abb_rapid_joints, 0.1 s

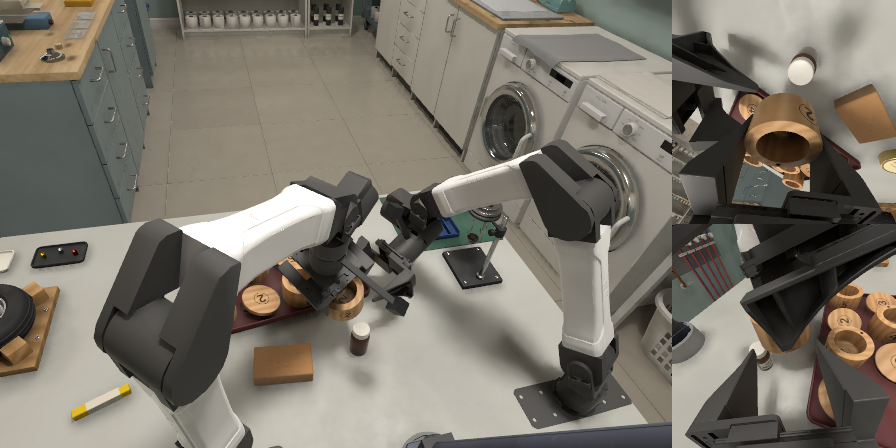R joints 29 28 107 43 23 88, 294 26 110, -43 82 -39, 87 49 8, 75. L joints 46 -4 112 55 101 75, 272 67 107, 33 -7 -94, -47 85 -23, 74. Camera -159 224 690, 71 -22 -67, -24 -97 6
T_ROB_R: MoveAbsJ [28.7,27.7,106.9,43.1,22.9,87.9], vmax, fine, tool0;
T_ROB_R: g_MoveTo 75.0;
T_ROB_L: MoveAbsJ [45.7,-3.8,112.1,55.0,100.6,74.8], vmax, fine, tool0;
T_ROB_L: g_MoveTo 74.2;

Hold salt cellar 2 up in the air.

T_ROB_L: MoveAbsJ [46.1,-1.6,109.6,55.1,100.7,75.3], vmax, fine, tool0;
T_ROB_L: g_MoveTo 68.2;
